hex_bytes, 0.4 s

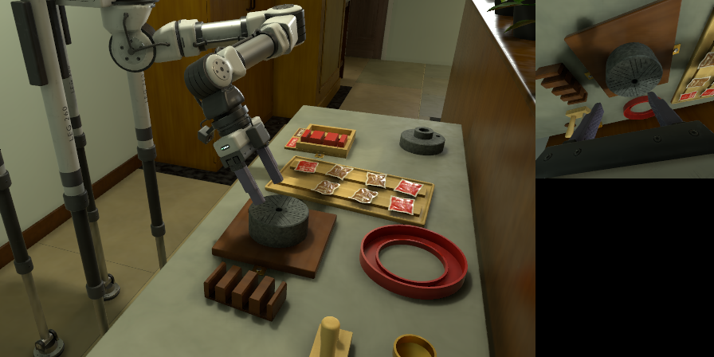R 5 396 714, 47 86 -20, 39 0 92, 78. Base. Camera 522, 1 47 88, 100 -2 0

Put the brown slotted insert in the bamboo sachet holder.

7BC35B8288198048304B8800800800
